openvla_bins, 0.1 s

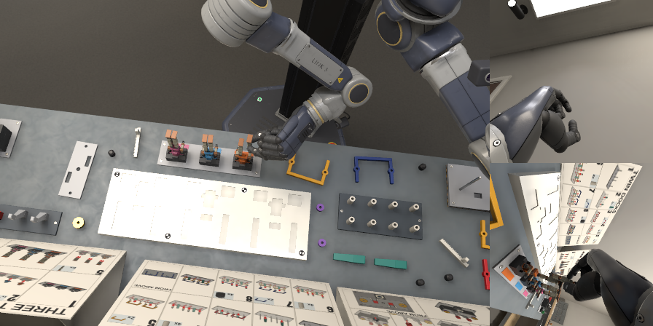R 19 -42 942, -90 2 43, -16 92 -37, 0, tips 16 37 124, 16 58 125, 7 45 62, -10 43 56, -22 42 51. L 262 51 313, -52 74 -43, -28 32 90, 8, tips 17 -31 106, 18 -64 108, 6 -43 74, -10 -40 66, -22 -39 60. Base. Camera 1006, 2 -35 -93

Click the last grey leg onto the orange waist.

128 129 134 128 128 128 1 128 128 128 128 128 128 128 128 128 128 128 128 128 128 128 132 124 124 126 133 114 21 128 128 128 128 128 128 128 128 128 128 128 128 128 128 128 128 128 128
